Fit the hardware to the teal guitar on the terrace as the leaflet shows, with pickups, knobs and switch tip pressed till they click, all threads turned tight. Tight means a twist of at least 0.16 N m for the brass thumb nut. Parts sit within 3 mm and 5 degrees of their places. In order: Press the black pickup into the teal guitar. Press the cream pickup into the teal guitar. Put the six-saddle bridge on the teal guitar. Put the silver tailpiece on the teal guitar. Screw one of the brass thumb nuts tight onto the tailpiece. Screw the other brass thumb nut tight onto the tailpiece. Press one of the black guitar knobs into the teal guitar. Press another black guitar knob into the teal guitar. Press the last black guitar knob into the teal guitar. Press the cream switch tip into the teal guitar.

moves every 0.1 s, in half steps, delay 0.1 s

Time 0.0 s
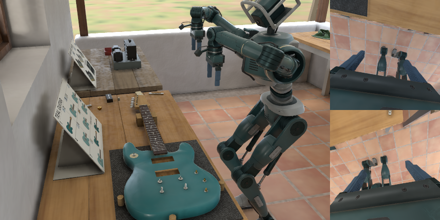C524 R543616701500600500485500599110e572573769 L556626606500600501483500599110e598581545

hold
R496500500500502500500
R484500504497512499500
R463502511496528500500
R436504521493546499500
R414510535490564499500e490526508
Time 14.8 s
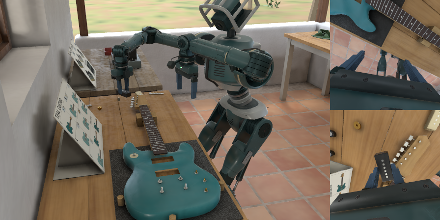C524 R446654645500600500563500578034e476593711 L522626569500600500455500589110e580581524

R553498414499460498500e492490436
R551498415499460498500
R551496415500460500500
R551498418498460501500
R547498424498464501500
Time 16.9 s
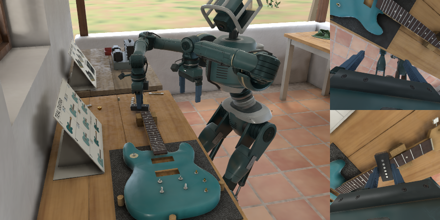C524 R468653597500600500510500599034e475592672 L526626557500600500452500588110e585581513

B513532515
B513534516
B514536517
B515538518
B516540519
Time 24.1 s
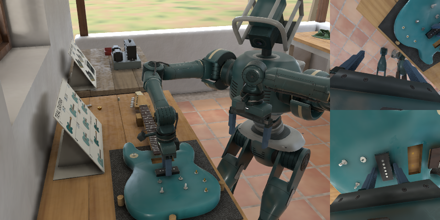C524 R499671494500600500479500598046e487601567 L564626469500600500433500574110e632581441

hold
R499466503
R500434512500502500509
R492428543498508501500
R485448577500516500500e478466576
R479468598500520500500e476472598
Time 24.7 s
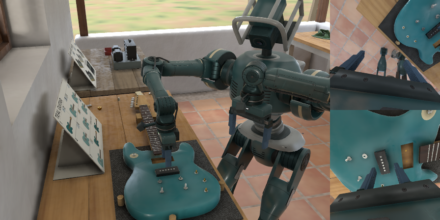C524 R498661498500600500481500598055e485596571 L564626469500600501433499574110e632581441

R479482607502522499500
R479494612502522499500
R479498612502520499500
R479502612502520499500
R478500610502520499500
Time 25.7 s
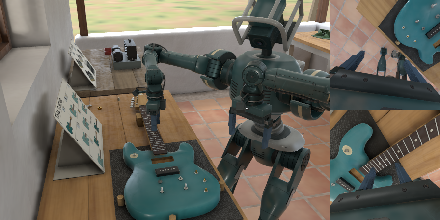C524 R487656557500600499520501598055e489599635 L564626469500600501433499574110e632581441

R478500610502520499500
R477500608500522500500
R478500610501522502500
R478500610503520501500
R477500608502520499500
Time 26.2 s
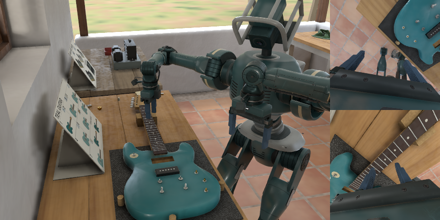C524 R482656583500600499537501593055e503608655 L564626469500600501433499574110e632581441

R475502609502520499500e577544554
R476500611501520502500
R477500608500520500500
R478502610502522499500e566500532
R478502610502522499500e562474530
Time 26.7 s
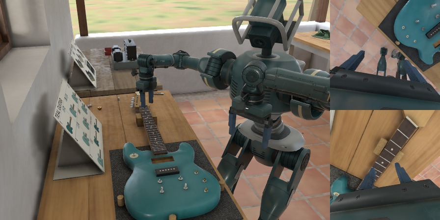C524 R476656611500600499553501585055e523618668 L564626469500600501433500574110e632581441

R478498610503520501500e554472523
R477498608501520502500e545482516
R477500608501520502500e539480513
R477500608501522502500
R477500608501522502500
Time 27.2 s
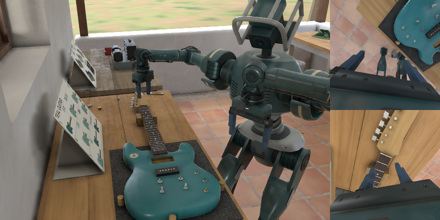C524 R471656640500600499568500573055e537613674 L564626469500600501433500574110e632581441

R477500608500520500500
R476500611502520499500
R476500611503520501500e495500498
R477502608501520502500e485502497
R476504606500522500500e478500494
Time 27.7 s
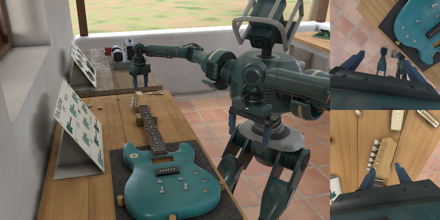C524 R465656672500600500582500558055e539611675 L564626469500600501433499574110e632581441

R476510606500522500500
R475520605501520502500
R479534598503520501500
R483546569503516501500
R489554538503512501500
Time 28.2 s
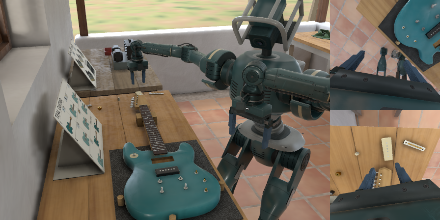C524 R460660697500600499590500543055e531610672 L564626469500600501433499574110e632581441

R493546513
R496532502e495516498
R499516498
R500508500
hold
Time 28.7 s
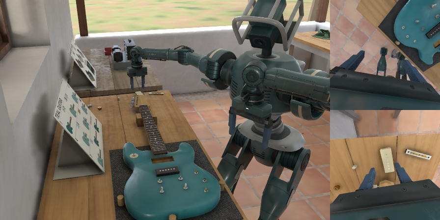C524 R459669702500600500593500538055e527612671 L564626469500600501433500574110e632581441

hold
R499500498
hold
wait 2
R507520505500504500500
R514538508500508500500
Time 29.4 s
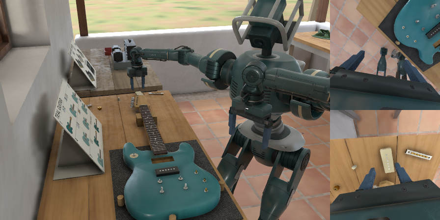C524 R459670702500600500593500538055e527613671 L564626469500600501433500574110e632581441

R512540505
R504532500
R500526500
R501522502
R500512500
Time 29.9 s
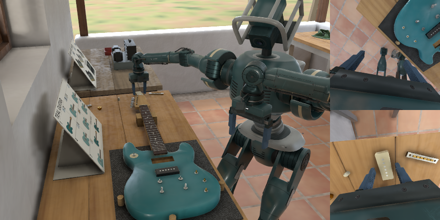C524 R461679703500600500594500535055e529615671 L564626469500600501433500574110e632581441

R500504500
hold
R500500500500500500460
R500500500500500500460
R500500500500500500460
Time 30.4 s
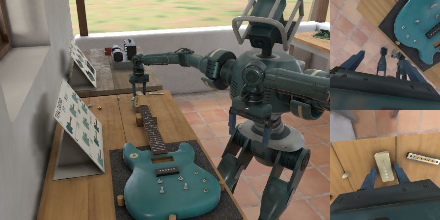C524 R461680703500600500594500535041e528615671 L564626469500600501433500574110e632581441

R500500500500500500460
hold
hold
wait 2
R500464500
R502428495500498500500
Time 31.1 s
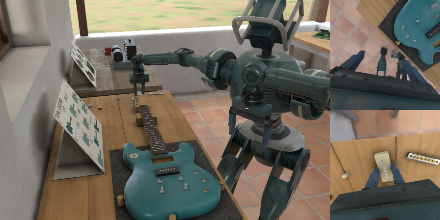C524 R461680703500600500594500535034e528615671 L564626469500600500433500574110e632581441

R505404477500490500500e519478510
R511406453500482500500e527486512
R514424426500478500500
R519448405499476498500
R521470393499476498500
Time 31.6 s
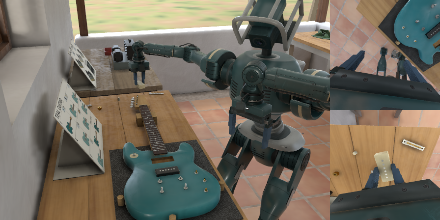C524 R463658691499600501589500546034e535610674 L564626469500600500433500574110e632581441

R523486387499476498500e526506506
R524496385499476498500e518510504
R523500383497476499500e513508502
R523500383497476499500e503502501
R521500384497476499500e492506498
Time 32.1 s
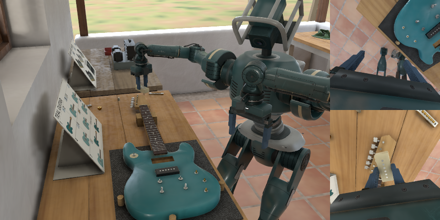C524 R468655662500600500577500564034e541611675 L564625469500600500433500574110e632581441

R521500384499476498500e482506496
R521500384500476500500e474502494
R523502383499476498500
R523500383497476499500
R522500386497476499500
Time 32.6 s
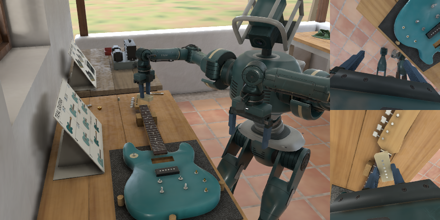C524 R474655632500600500561500579034e536611674 L564626469500600500433500574110e632581441

R522500386500478500500
R521500384500478500500e429500470
R522500386499476498500
R522498386499476498500
R522500386499476498500
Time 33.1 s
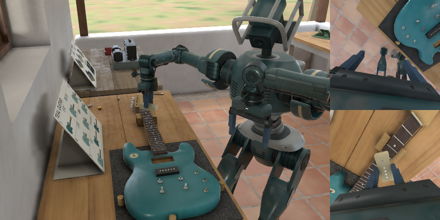C524 R479655602500600500543499590034e519610667 L564626469500600500433500574110e632581441

R522500386498476501500
R521500388498476501500
R521498388498476501500
R520498386499478498500
R520498386499478498500
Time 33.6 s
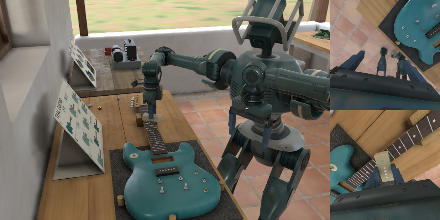C524 R484655572500600500522500597034e497607649 L564626469500600500433500574110e632581441

R523500387500476500500e441486391
R523500387498476501500
R520498386498476501500
R520500386498478501500
R520502386498478501500
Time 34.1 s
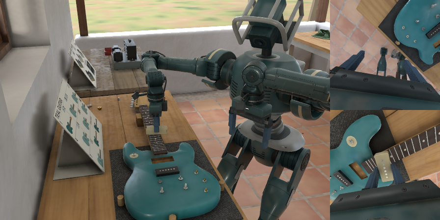C524 R490656540500600500500500600034e481604614 L564626469500600500433500574110e632581441

R521506388499476498500
R521514393499476498500
R516528416498482501500
R509538445498486501500
R503538476
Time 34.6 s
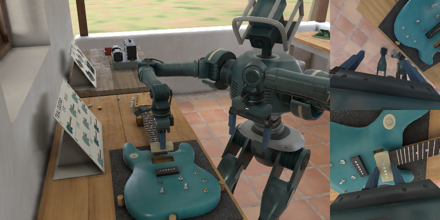C524 R495660517500600501483500599034e480605591 L564626469500600500433500574110e632581441

R501530493e499508494
R500518500
hold
R498502501
hold
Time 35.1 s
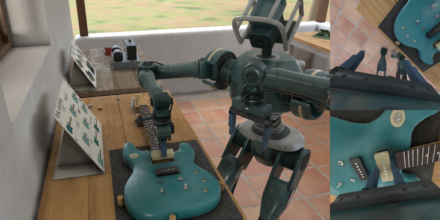C524 R495666515501600500481500598034e480608588 L564626469500600500433500574110e632581441

hold
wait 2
R500506500500498500500
R501514502
R501516502500498500500
R500514500
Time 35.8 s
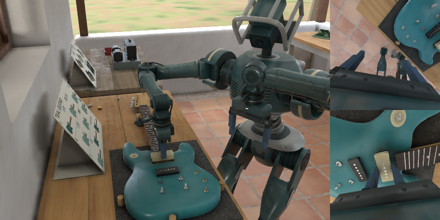C524 R495668515501600500480500598034e480609588 L564626469500600501433500574110e632581441

R500512500
R500510500
R500506500
hold
hold
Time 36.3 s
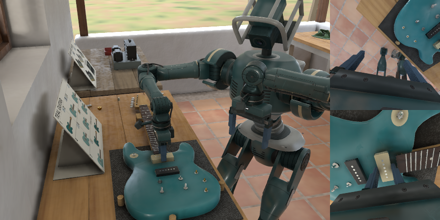C524 R495670515501600500480500598034e480610588 L564626469500600501433500574110e632581441

hold
R500506500
R500512500
R500516500
R500516500
R500524500
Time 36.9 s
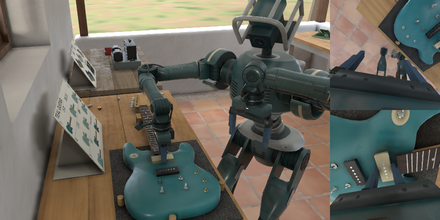C524 R495672515500600500479500598034e480611588 L564625469500600500433500574110e632581441

R498530501
R498530501
hold
hold
R498520501
R498512501
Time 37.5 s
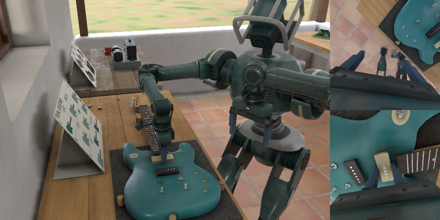C524 R495672515500600499479501598034e480611588 L564626469500600500433500574110e632581441

R498502501
R498496501
R498494501
hold
hold
R498494501502500499512
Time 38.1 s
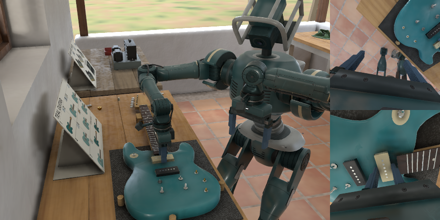C524 R495672515500600499479501598034e480611589 L564626469500600501433500574110e632581441

hold
hold
hold
hold
hold
R501466502
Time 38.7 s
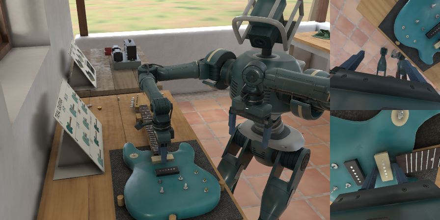C524 R495671515500600500479500598046e480610588 L564626469500600500433500574110e632581441

R500436509500502500488
R497430529500516500500
R497450552500530500500
R494468569500538500500
R497480577502540499500
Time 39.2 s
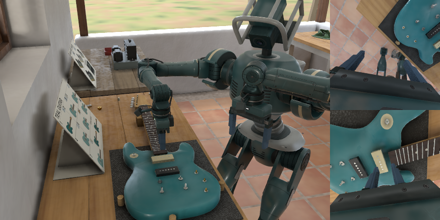C524 R494659521500600500490500600034e479605594 L564626469500600501433499574110e632581441

R496488580502540499500e505488579
R496494580502538499500
R496498580500538500500
R496500580500538500500
R495500578502538499500
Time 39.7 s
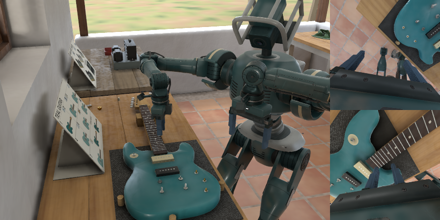C524 R494656541500600499526500597034e481604615 L564626469500600501433499574110e632581441

R495500578502538499500
R495500578502540499500
R496500580500540500500
R496500580500538500500
R496502580502538499500
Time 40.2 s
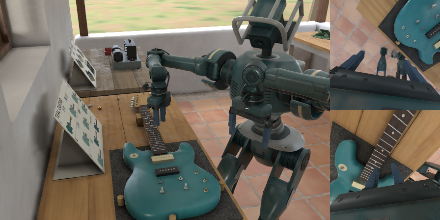C524 R492655562500600499558500582034e489605637 L564626469500600501433499574110e632581441

R496502580502538499500
R495500578502538499500
R493500579500538500500
R496500580500540500500
R496500580500540500500
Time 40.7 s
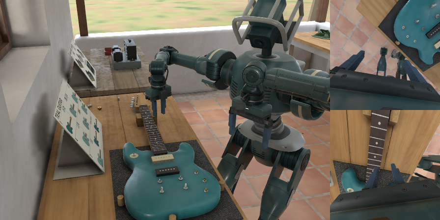C524 R491656583500600499582500557034e505607657 L564626469500600501433499574110e632581441

R496500580502538499500e574512548
R495500578502538499500e573516542
R495500578502538499500e573516538
R493500579501538502500
R494502581501538502500
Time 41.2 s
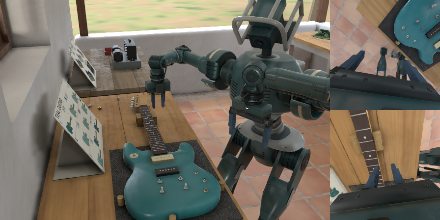C524 R490655606500600499598500521034e529611672 L564626469500600501433500574110e632581441

R496500580502540499500
R496500580502540499500
R495500578500538500500e561510512
R495500578500538500500e561498512
R495500578500538500500e555480509
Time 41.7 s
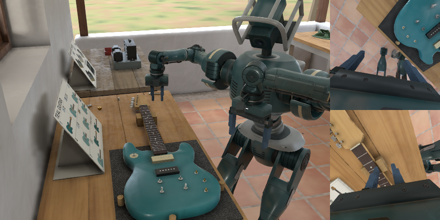C524 R489656625500600500599500489034e543612676 L564626469500600501433499574110e632581441

R496500580502538499500
R493498579500538500500
R493500579500540500500
R496500580501540502500
R496500580503538501500e530504500
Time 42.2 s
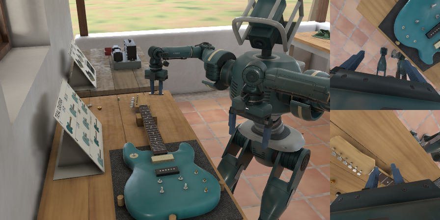C524 R488656646500600499590499455034e555609677 L564626469500600501433499574110e632581441

R495500578500538500500e518506499
R493502579500538500500e513500500
R494500581500538500500e509496500
R496498580502538499500e504496500
R496500580502540499500e504498500
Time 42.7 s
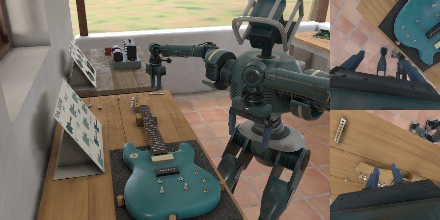C524 R487656667500600499569500427034e561609677 L564626469500600501433500574110e632581441

R495500578500540500500e496500500
R493500579500538500500
R495502578500538500500
R496504580503538501500
R495508578503538501500
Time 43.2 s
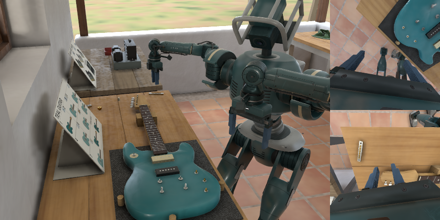C524 R486656687500600499539499408034e559608677 L564626469500600501433500574110e632581441

R494514576500538500500e477508499
R494524576500540500500
R494538569500538500500
R497548557502538499500
R496552534502530499500
